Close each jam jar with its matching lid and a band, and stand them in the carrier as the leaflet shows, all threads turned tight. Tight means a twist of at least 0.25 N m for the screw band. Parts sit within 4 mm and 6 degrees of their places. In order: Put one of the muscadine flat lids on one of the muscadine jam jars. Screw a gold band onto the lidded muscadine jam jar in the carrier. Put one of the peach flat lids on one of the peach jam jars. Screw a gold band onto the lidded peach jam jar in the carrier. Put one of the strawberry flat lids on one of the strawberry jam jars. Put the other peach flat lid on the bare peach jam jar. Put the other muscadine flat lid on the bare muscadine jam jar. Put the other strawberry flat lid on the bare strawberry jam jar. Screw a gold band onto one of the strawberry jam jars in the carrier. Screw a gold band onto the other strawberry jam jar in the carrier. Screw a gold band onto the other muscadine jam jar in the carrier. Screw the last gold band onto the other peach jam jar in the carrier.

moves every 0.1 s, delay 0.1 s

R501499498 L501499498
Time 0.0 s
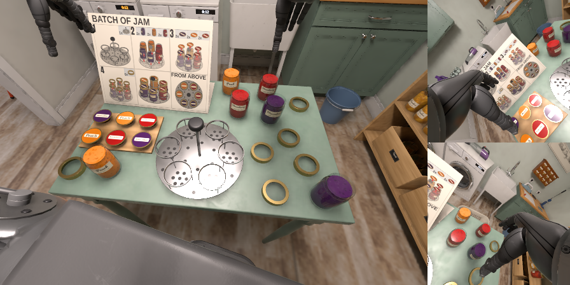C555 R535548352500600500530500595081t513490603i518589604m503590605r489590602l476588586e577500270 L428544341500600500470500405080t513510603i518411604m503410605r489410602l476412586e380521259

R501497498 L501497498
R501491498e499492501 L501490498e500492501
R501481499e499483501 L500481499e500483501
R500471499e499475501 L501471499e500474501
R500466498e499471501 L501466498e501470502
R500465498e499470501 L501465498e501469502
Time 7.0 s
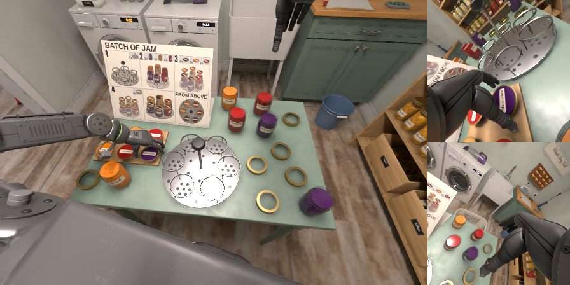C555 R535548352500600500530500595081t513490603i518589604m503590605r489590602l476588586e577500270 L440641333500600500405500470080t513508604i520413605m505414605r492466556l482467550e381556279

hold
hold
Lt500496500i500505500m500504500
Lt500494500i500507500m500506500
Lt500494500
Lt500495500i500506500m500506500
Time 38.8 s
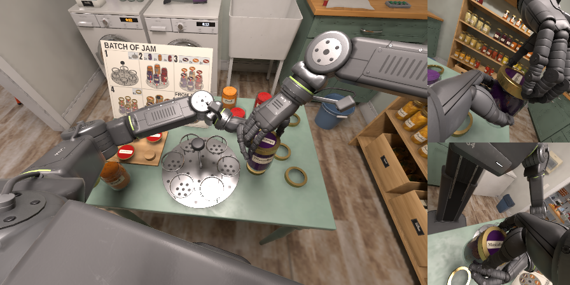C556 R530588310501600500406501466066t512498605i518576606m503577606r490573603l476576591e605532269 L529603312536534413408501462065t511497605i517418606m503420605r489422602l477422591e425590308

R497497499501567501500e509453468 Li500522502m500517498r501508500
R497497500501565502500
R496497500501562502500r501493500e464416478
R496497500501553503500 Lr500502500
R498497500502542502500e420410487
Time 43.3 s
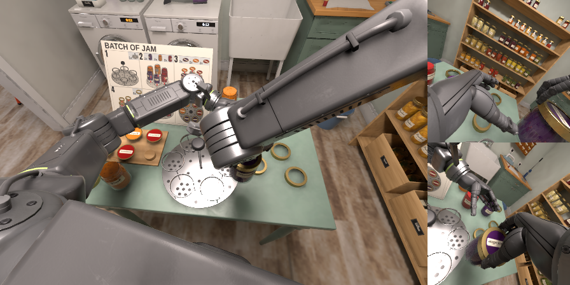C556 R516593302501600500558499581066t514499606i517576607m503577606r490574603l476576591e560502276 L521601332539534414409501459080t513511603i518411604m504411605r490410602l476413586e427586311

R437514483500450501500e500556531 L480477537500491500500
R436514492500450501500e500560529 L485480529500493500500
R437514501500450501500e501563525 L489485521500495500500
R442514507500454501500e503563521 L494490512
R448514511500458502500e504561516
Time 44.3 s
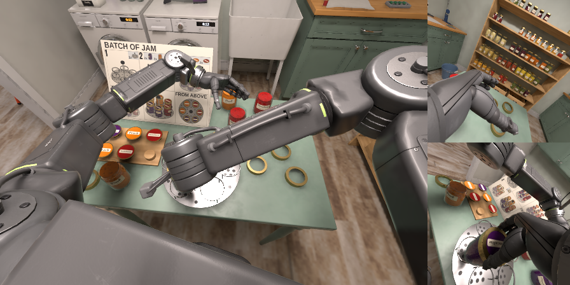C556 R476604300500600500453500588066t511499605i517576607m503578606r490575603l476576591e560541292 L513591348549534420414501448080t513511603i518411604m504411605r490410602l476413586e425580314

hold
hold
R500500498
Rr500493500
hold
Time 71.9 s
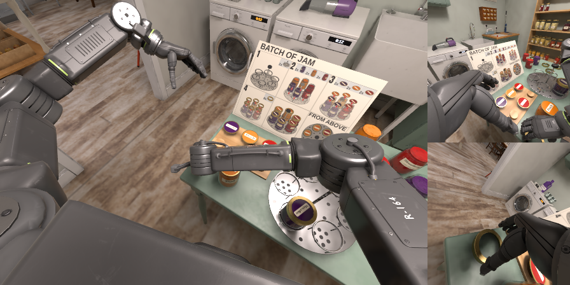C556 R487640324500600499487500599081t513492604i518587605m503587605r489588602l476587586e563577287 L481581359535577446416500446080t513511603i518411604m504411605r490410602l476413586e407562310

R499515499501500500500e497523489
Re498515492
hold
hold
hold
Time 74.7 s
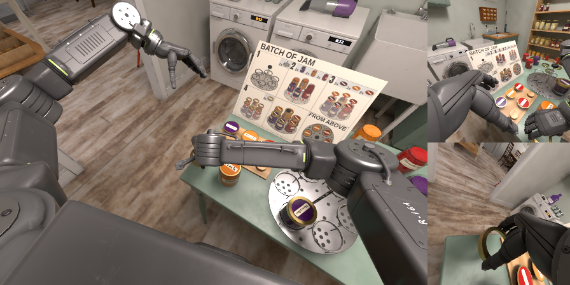C556 R488628324500600500466500594068t512497605i518577605m503578606r489574602l477574591e571577286 L482581359535577446416500446080t513511603i518411604m504411605r490410602l476413586e407562310

R523463490500455500500e542461494
R525471490500455500500e539464491
R526479490500455501500e532472490
R527485490500455501500e528479489
R527489490499455501500e523489489
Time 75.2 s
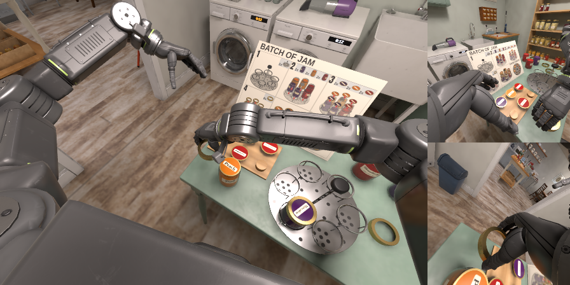C556 R496614321501600500420501560068t512497605i518577605m503578606r489574602l477574591e586562284 L481581359535577446416500446080t513511603i518411604m504411605r490410602l476413586e406562310

R527492490499455501500
R527494490499456501500
R526497490499458501500
R523501490499462501500
R519505491499467501500
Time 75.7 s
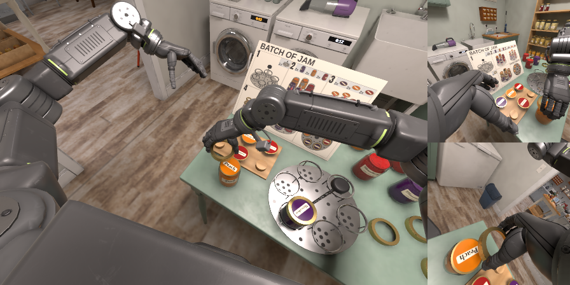C556 R506611317501600500400501507068t512497605i518577605m503578606r489574602l477574591e593561280 L481581359535577446416500446080t513511603i518411604m504411605r490410602l476413586e406562310

R515507493500474501500
R511508495500480501500
R507506497500487500500
hold
hold
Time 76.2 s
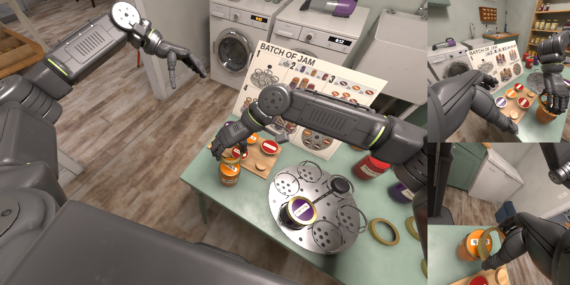C556 R512613315500600500404500472068t512497605i518577605m503578606r489574602l477574591e592565280 L481581359535577446416500446080t513511603i518411604m504411605r490410602l476413586e406562310

R501500498
hold
hold
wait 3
R502502495499501504500
R503504491498501507500
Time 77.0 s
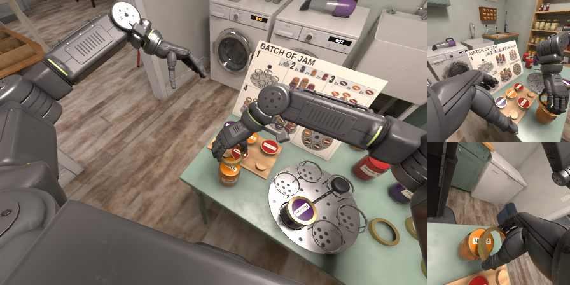C556 R512614315500600500405500470068t512497605i518577605m503578606r489574602l477574591e592565280 L481581359535577446416500446080t513511603i518411604m504411605r490410602l476413586e406562310

R504508487497501510500
R505511485497500510500
R504513487
R502513491499500505500e505509493
R501511495e501505497
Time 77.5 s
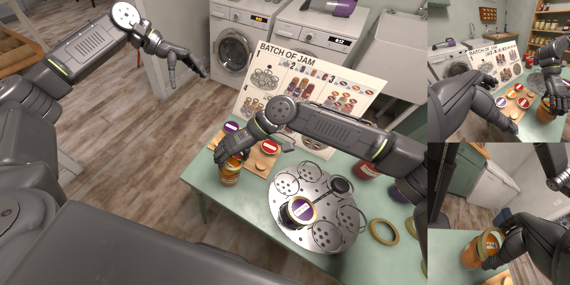C555 R513617311489599497405489471068t512497605i518577605m503578606r489574602l477574591e596570276 L481581359535577446416500446080t513511603i518411604m504411605r490410602l476413586e406562310

R500510497
R499506497i499490501r501497500
R497504497
hold
R498500497500500499500
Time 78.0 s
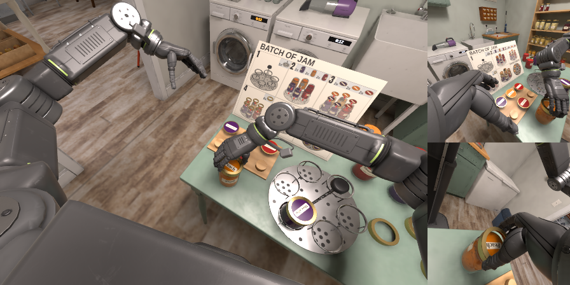C556 R512621310488599496405487471068t512497605i517577606m503578606r490574602l477574591e596572275 L481582359535577446416500446080t513511603i518411604m504411605r490410602l476413586e406562310

R499501498501500496500
R499503498502500492500
R499505498503500490500
R499506498503500491500
R500505498503500493500
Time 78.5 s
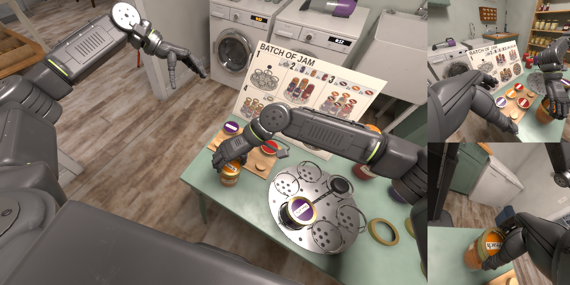C556 R512622310497600499405496470068t512497605i517576606m503578606r490574602l477574591e594570277 L481582359535577446416500446080t513511603i518411604m504411605r490410602l476413586e406562310

hold
hold
hold
hold
hold
R501502499t500529500i499484499m501491499r501496500
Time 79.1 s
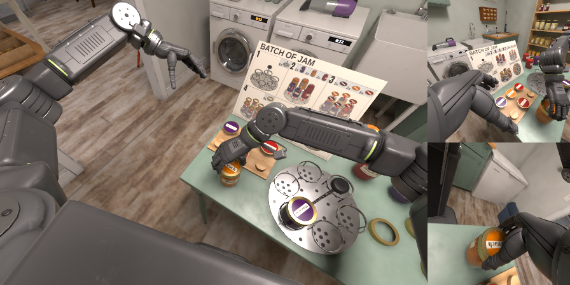C556 R512623310500600500404500471068t512497605i517576606m503578606r490574602l477574591e594570277 L481581359535577446416500446080t513511603i518411604m504411605r490410602l476413586e406562309

R500505499500502500500t502545495i499476497m501487498r501494500
R500505499500515500500t502546495
R499504499500531500500t502546493i499475497m501486498r500494500l500499500
R499504499500548499500
R499504499500560499500t502546494
R499504499500567500500r501493500
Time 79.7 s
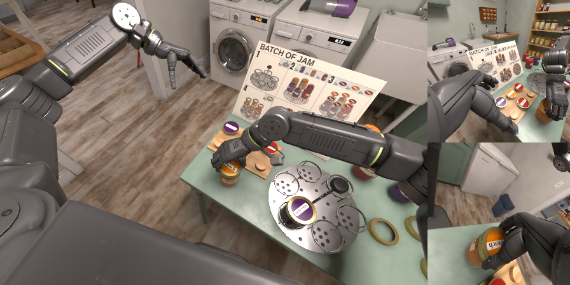C555 R512624310500600500400501494066t512498605i517576605m504577605r490574602l477573591e597569276 L481582359535577446416500446080t513511603i518411604m504411605r490410602l476413586e406562310

R499504500500571501500
R499503501500573502500
R500503502501574502500e482536499
R500502502501572501500t504546493i500475498m500486499r500494500e473522512
R499502501501568501500e464482534
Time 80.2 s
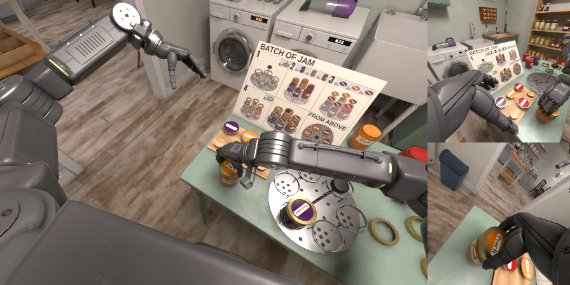C555 R511624311501600499433501574066t511499605i517576605m504578605r490574602l477573591e599575272 L481582359535577446416500446080t513511603i518411604m504411605r490410602l476413586e406562310

R499502500500564500500e449429554
R500502501500560500500e432395559
R504499502501548498500e434399545 Le501498501
R506494503501532498500e453428524
R507492502501508498500e481457507
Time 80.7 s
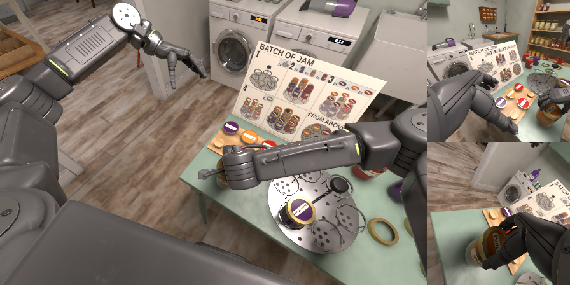C555 R510624311498600499508501600066t512499605i518576605m503578605r489574602l477573591e580555288 L481582359534577446416500446080t513511603i518411604m504411605r490410602l476413586e406562310

R505492500501485499500t501546493e504473497
R503493498500465499500e521481491
R501495496500450500500e536490484
R500497496500441500500e539488481
R500497496501436500500t500546493r502494499e533480481
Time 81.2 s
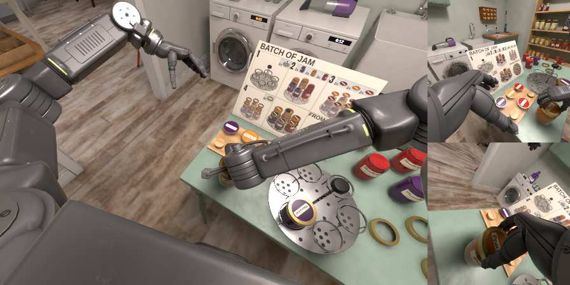C556 R511623311500600499492501600066t513499605i518577605m503578605r489574602l477573591e580543287 L481581359534577446416500446080t513511603i518411604m504411605r490410602l476413586e406561309

R501497497501434500500e518466485
R501497496501433501500
R501497497500436501500
R501496498501441502500
R502497499501455502500
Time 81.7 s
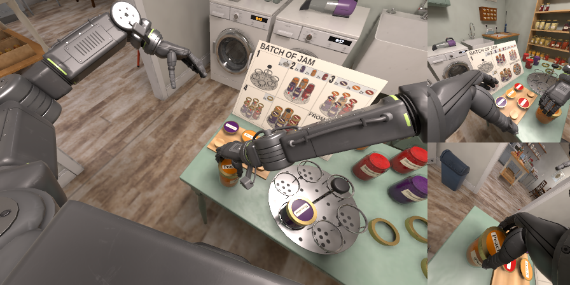C556 R511623310501600499420501560066t512499605i518577605m503578605r490574602l477573591e585531283 L481581359535577446416500446080t513511603i518411604m504411605r490410602l476413586e406561309

R503503500501472501500t500546493r501493500
R502506500500495500500
R501506499500517500500
R500503498500536500500
R501503499499551500500
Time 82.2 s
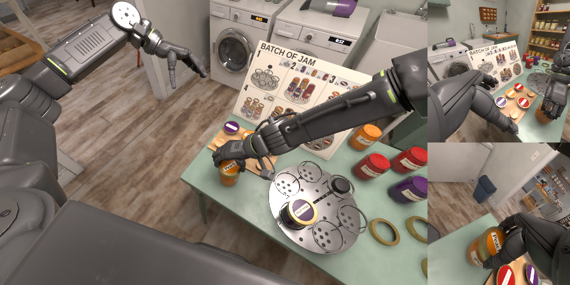C556 R511624310500600500405500530066t510499605i518577605m503578605r489575602l477573591e577522284 L482581359535577446416500446080t513511603i518411604m504411605r490410602l476413586e407561310

R502502501499560500500
R502502502500565500500t505546494m501485499r501493500
R503502502500567500500e496554506
R503502502501568500500e474533515 Le502501501
R503502501500565500500t505545493i498474497r501493500e460517520
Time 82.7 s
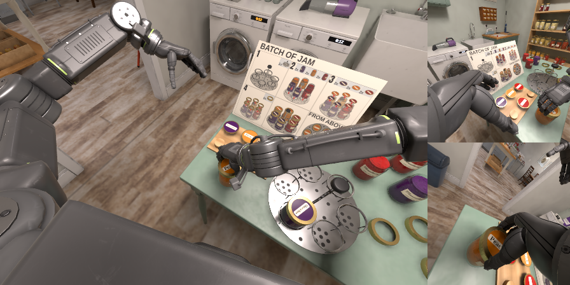C555 R511624311500600499449500586066t510500605i519577605m504579605r489575602l477573591e591548283 L481581359535577446416500446080t513511603i518411604m504411605r490410602l476413586e406561310

R503502501500560499500e450496523 Le502501501
R503501500501546499500e453484519 Le502502501
R502501499501529499500
R502501499501515499500
hold
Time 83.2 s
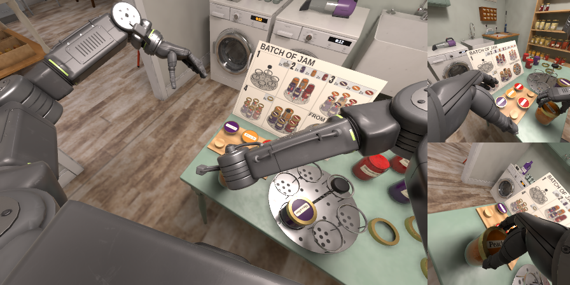C555 R511624312500600500517500599066t512500605i518577605m504578605r490575602l477573591e577548289 L481581359535577446416500446080t513511603i518411604m504411605r490410602l476413586e407562310

hold
hold
Re497498501 Le501499501
R501500498e496495501
R501498498e496490501
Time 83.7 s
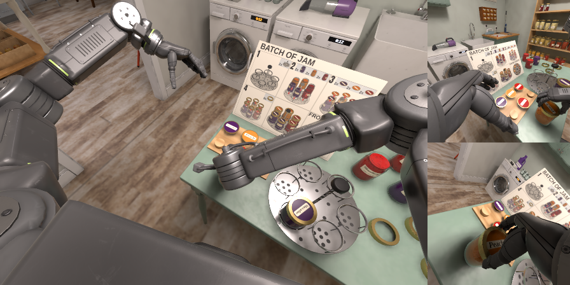C555 R511624312500600500522500598066t513500605i518577605m504578605r490575602l477573591e574547290 L482581359535577446416500446080t513511603i518411604m504411605r490410602l476413586e407562310

R502492498500500500500e494480500
R502486498500497500500e494472499
R504480498500489500500e505467494
R506477497500478500500e517467489 L502499497
R510478497500467500500e527464483 L507504493499500499500
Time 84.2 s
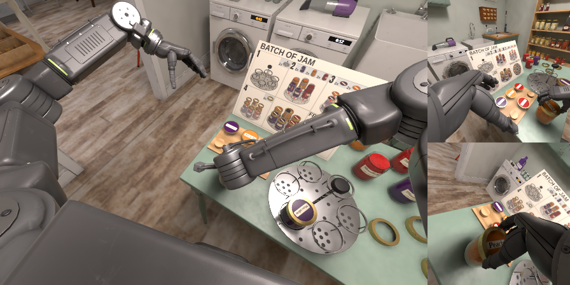C556 R512621311500600500519500598066t513500605i518577605m504578605r490575602l477573591e573539289 L481581359535577446416500446080t513511603i518411604m504411605r490410602l476413586e406562309

R513478497500457500500e535462477 L515510487497500498500
R515477497500450500500e540461471 L526519479493500496500
R516477497500446500500e537461468 L535527472490500493500
R517476496500444500500t501545493m500485498r502493500e527457467 L544535466486500491500
R517477496500444501500e510451470 L548538462485500490500
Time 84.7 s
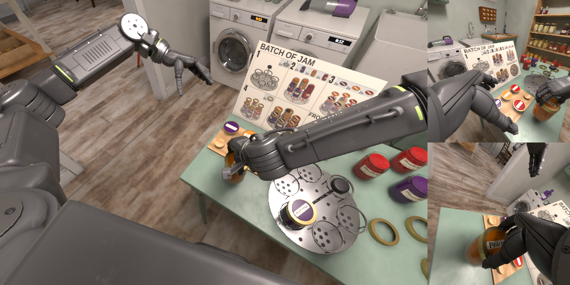C556 R516614311500600500467500594066t513500605i518577605m504578605r489575602l477573591e585526282 L487586354537572442416500446080t513511603i518411604m504411605r490410602l476413586e407565309

R514479497500452501500e495452477 L543535465486500491500
R511483498500462501500e483458484 L535528470488500493500
R509486498500470501500e477465490 L528522476491500494500
R507488499501475501500e475472494 L524519479492500495500
R507487499501474501500e482480495 L526519478492500495500
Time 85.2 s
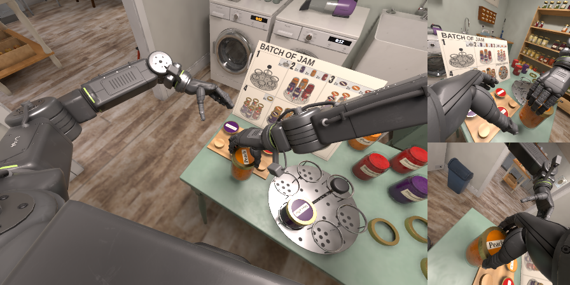C556 R521608310500600499419501558066t513500605i518577605m504578605r490575602l477573591e585510273 L503598342544557430415500447080t513511603i518411604m504411605r490410602l476413586e410574309

R510485498501466501500e491489496 L534524470489500493500
R515483496499456499500e500497497 L542528461487499492500
R518482495499448498500e510508500 L547527452486499491500
R520481495499445498500t500546493r501494500e518519504 L546521447488499492500
R519482496500448498500e522528507 L540513447492500495500
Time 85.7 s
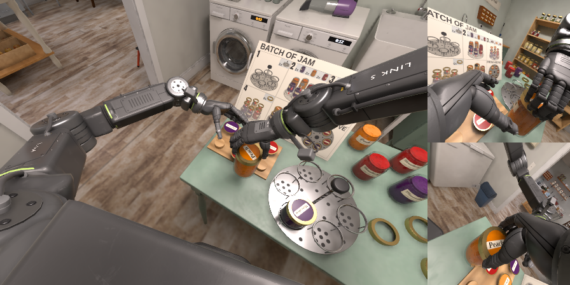C556 R524602310499600500400499507066t513500605i518577605m504578605r490575602l477573591e584507271 L518607329549540423416500446080t513511603i518411604m504411605r490410602l476413586e417586307

R517483497500453499500e522532508 L533506452
R515485498500460499500e519533509 L525502460498500499500
R512487499500466500500e514530509 L518499470
R508489499500474500500e507523508 L511499481
R505492499500481500500e502515507
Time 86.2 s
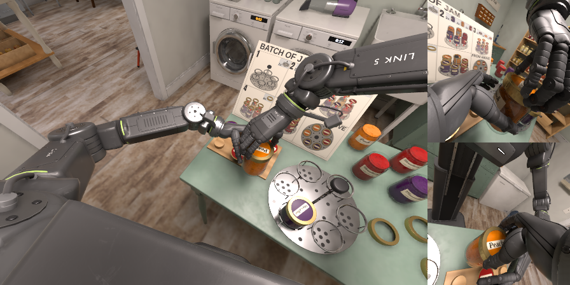C556 R530597309500600499411500455066t511500605i518577605m504578605r490575603l477573591e590515274 L528610314550534421416500446080t513511603i518411604m504411605r490410602l476413586e419589306

R502494499500488500500e499508505 L502499495
Re498503503
hold
hold
hold
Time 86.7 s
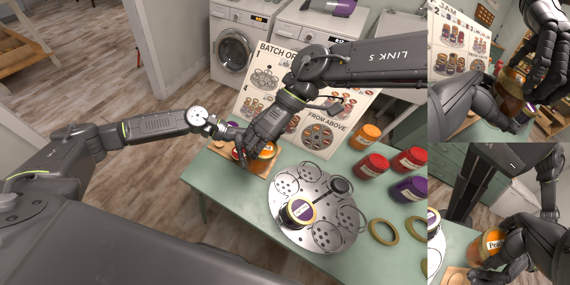C556 R531595309501600499420500440066t511500605i518577605m504578605r490575603l477573591e590519275 L530610312550534421416500446080t513511603i518411604m504411605r490410602l476413586e419589306

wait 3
L499500499
R499499499
hold
hold
R500498498 L500499499
hold
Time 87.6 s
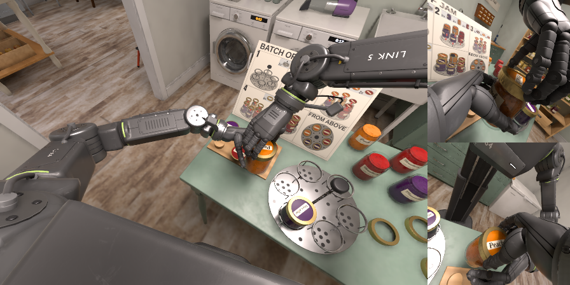C556 R531595309500600499420500440066t511500605i518577605m504578605r490575603l477573591e590519275 L530610312550534421416500446080t513511603i518411604m504411605r490410602l476413586e419589306

hold
Lt500492502i500503501m500503500r500503500l500503501
Lt500490502i500505502m500505500r500505500l500504502
R500499499501500501500 Lt500491501r500505500l500504502
Rt502546493i498474497m501485498 Lt500495500i500505500m500505500r500505500l500505502
Lt500501500i500502500m500505500r500505500l500505502
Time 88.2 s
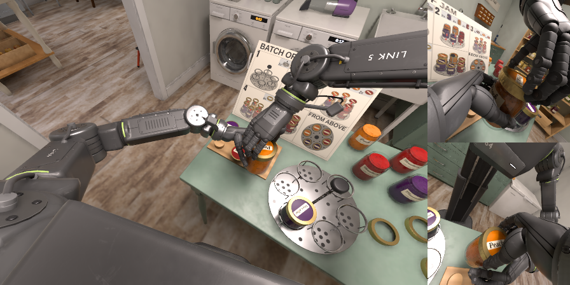C556 R531595309500600499420500440066t511500605i518577605m504578605r490575603l477573591e590519275 L530610312550534421416500446075t513503605i518415606m504415605r490414602l477419589e419589306

Lr500505500l500506502
Li500494498m500505500r500505500l500505501
R500499498500502500500 Lm500505500r500505500l500504500
R500499498500513500500 Lr500505500l499501499
R499499498500526500500 Lm499505500r500505500l499499499
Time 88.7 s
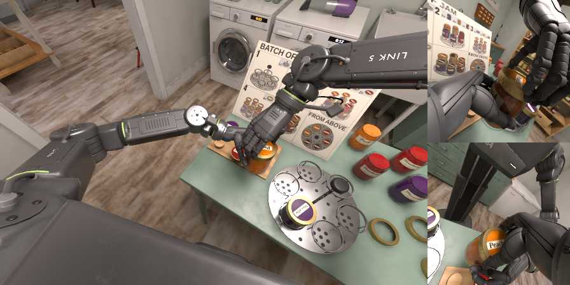C556 R531595309500600500420500440066t511500605i517577605m504578605r490575603l477573591e591519275 L530610312550534421416500446072t513505604i517417606m504422605r490422602l478431593e419589306

R499498498501540500500 Lm499505500r500505500l499498498
R499498498501551500500 Lt500493501i501500500m500502500r500498500l499492498
R498498498501558500500 Lt501474501i500509502m500506499l499491497
R498498499500561500500 Lt502457496i499519502m500511498r500498500
R498497499500562501500 Lt503454493i499521501m500515497r500507500
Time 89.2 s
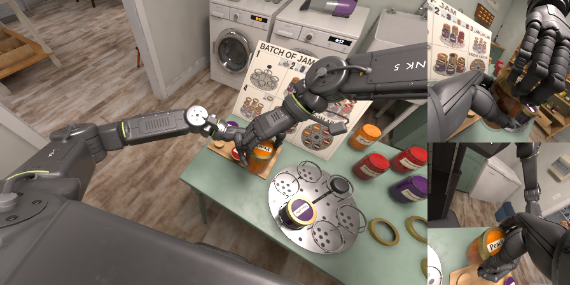C556 R530596309500600500401500484066t511500605i517577605m504578605r490575603l477573591e595513268 L530610312550534421416500447068t512502605i518419607m503423606r490423602l477425592e419589306

R498497500501560501500 Lt504455493m500516498r500507500
R500498500501549500500e474466489 Lt504454492m500516498
R501497500501534500500 Lr500499500
R500496500500520501500e489489497 Lr500498500
R500496499500510501500e494495498
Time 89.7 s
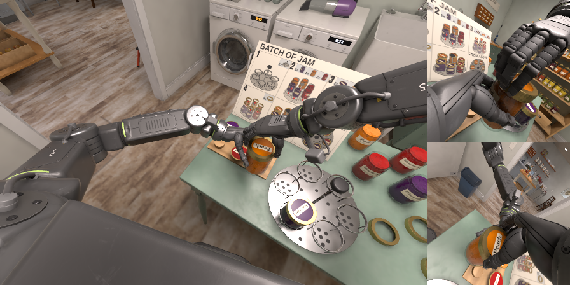C555 R530596310500600500415500553066t511500605i517577605m504579605r490575603l477573591e588500262 L530610312550534420416500446065t514501605i517421607m503424605r489425602l477425592e420589306

R500497499e498499500 Lt501454492r500504500
Rt503545493e499501500
hold
Lr500499500
hold
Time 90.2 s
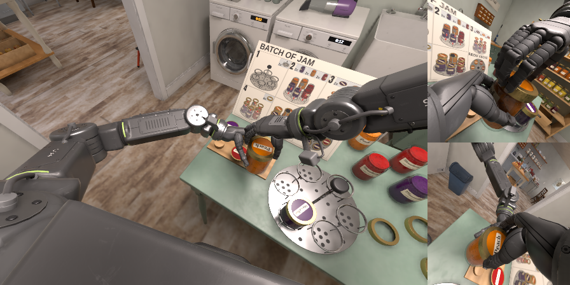C555 R529596310499600500420499560066t512500605i517577605m504579605r490575603l477573591e586498262 L530610312550534420416500446065t514501605i517421607m503424605r489425602l477425592e419589306

hold
R500499499t501526500i499485500m500491500r501497500 Li500518501r500503500
Rt500502500i500499500m500499500r500499500
Rt500499500i500501500m500501500r500501500l500501500
Rt500499500i500502500m500502500r500502500l500502500 Lt500454492r500501500
Rt499499500i500502500m500502500r500503500l500503500
Rt499499500i500502500m500503500r500503500
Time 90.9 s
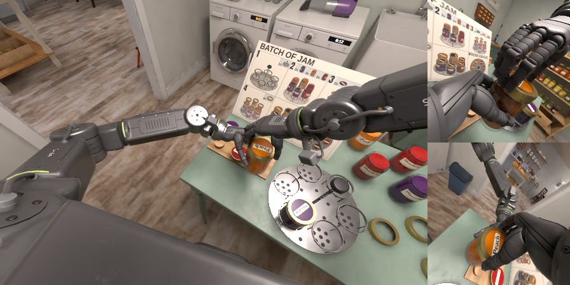C556 R529596310499600500420499560071t513497605i517579605m504580605r490576603l477574591e586498262 L530610312550534421416499446065t511501605i517422607m503424605r489425602l477424591e419589306

Rt500495499i500510499m500509500r500508500l500507497 Lt506454493i501517501r500504500
Rt500494498i500509499r500512500l500511495
hold
Rl499508496 Lt508454493i500517501r500503501
hold
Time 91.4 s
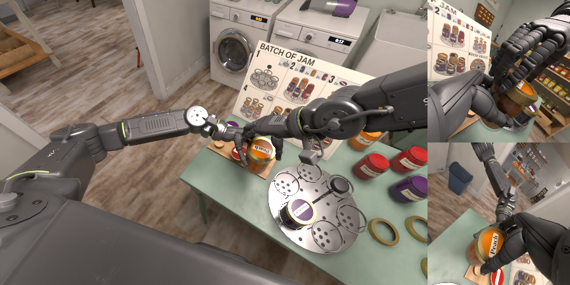C555 R529596310500600500420500560081t512491603i517590604m504589605r490589603l477586587e586498262 L530610312550534421416500446065t509501605i518422607m503424605r489424602l477424591e419589306

hold
Lr500505500
hold
hold
Lt507454492r500502500
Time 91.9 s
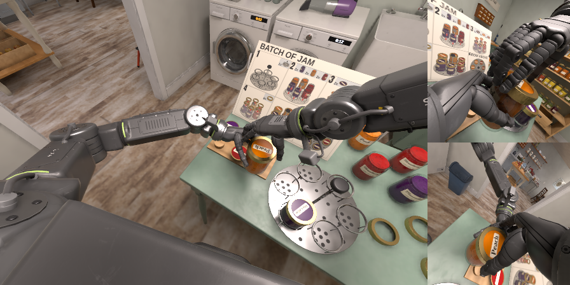C555 R529596310500600500420500560081t512490603i517589604m504589605r490590603l476588586e586498262 L530610312550534421416500446065t511501605i518422607m503424606r489425602l477423591e419589306

hold
hold
hold
hold
R500497498
R500493498
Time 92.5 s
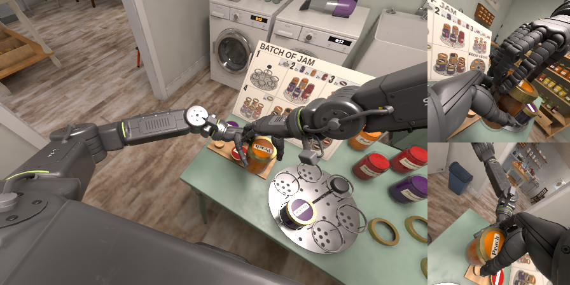C555 R529596310500600500420500560081t512490603i517589604m504589605r490590603l476588586e586498262 L530610312550534421416500446065t513501605i517422607m503424605r489425602l477423591e419589306

R500485498
R500475498
R500470498
R500469499e510494483
R500475499e506494487 Lt504454492
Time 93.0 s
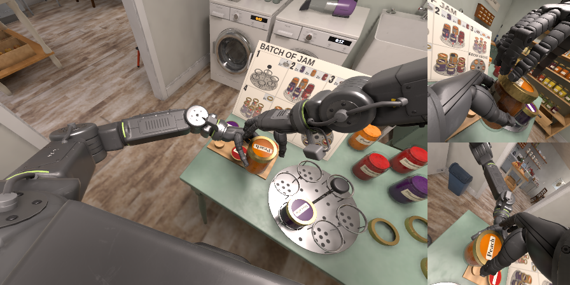C556 R529590310500600500420500560081t512490603i517589604m504589605r490590603l476588586e589496258 L530610312550534421416500446065t513501605i517422607m503424605r489425602l477423591e419589306

R500484499
hold
hold
hold
hold
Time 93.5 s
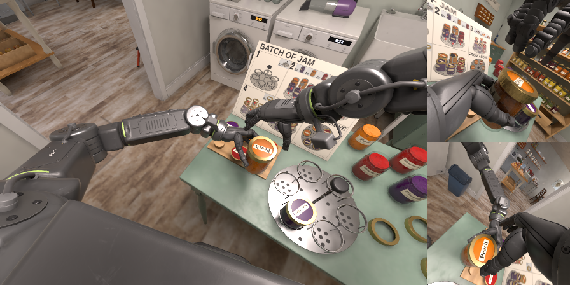C555 R530584310500600500420500560081t512490603i517589604m504589605r490590603l476588586e590495254 L530610312550534421416500446065t512501605i517422607m503424605r489425602l477423591e419589306

hold
R497498498501500502500
R492496500502499504500
R486493501503498508500e505507504
R480490504506497511500e507510506
R475486507508496514500e510513507
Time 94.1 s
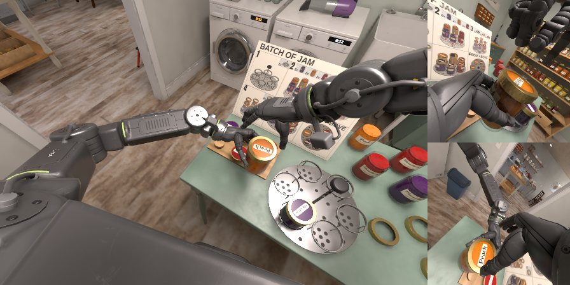C555 R527583310495600502419495559081t512490603i517589604m504589605r490590603l476588586e591495255 L530610312550534421416500446065t512501605i517422607m503424605r489425602l477423591e419589306

R473481512512498517500e513517508
R474477517514500518500
R479476522516504517500e518523508
R486477525516508513500e519526508
R496481527515512509500e520528508
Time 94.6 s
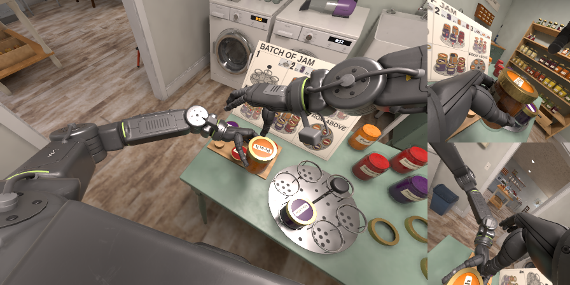C555 R517575317474595517423469555081t512490603i517589604m504589605r490590603l476588586e595500257 L530610312550534421416500446065t512501605i517422607m503424605r489425602l477423591e419589306

R506489526512514503500e521529507
R515498522508515497500e521530506
R521507515502514492500e520531505
R525515505496511487500e518530504
R525521494490506485500e518529502 Li499516501r501503500
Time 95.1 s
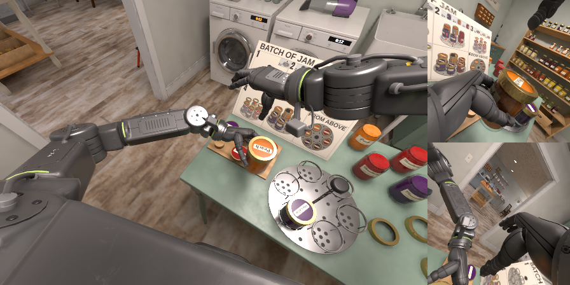C555 R520572327478592533434461564081t512490603i517589604m504589605r490590603l476588586e602510259 L530610312550534421416500446065t512501605i517422607m503424605r489425602l477423591e419589306

R522524483486500484500e516527501
R518524474483495485500e514525500
R513521469482490487500e511522500
R509517467482487490500e510519499 Lr500502500
R505513468484486493500e507515499
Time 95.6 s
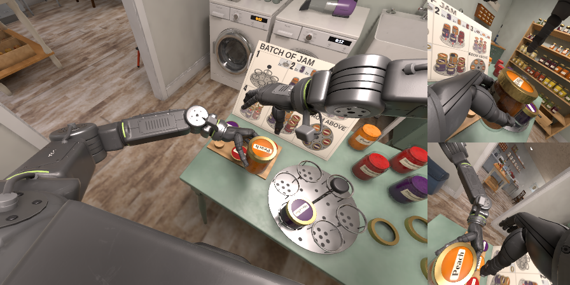C555 R528581320496599516427486567081t512490603i517589604m504590605r490590603l476588586e608521259 L530610312550534421416500446065t512501605i516422607m503424605r489425602l477423591e419589306

R502508472487487496500e506512499
R501505478490490498500
R500502486
R500501492
hold
